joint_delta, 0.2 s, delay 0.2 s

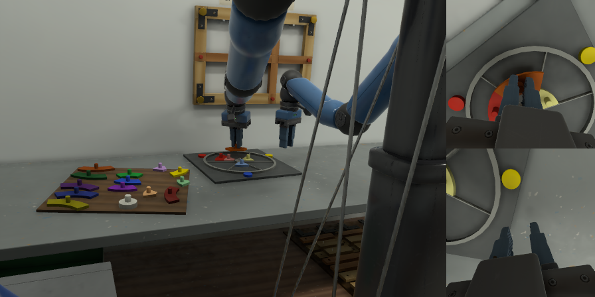R joints -4 33 77 0 -110 -23, 617 -177 77, 0 0 -100, 46 -89 0, 28. L joints -19 54 35 5 -78 -25, 709 -24 62, 14 -14 -98, -69 -72 0, 10. Torso joints 676. Base. Camera -569 533 409, 90 -36 -26, -36 -93 4

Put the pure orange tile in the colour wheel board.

L502510459505532492490 B500500500
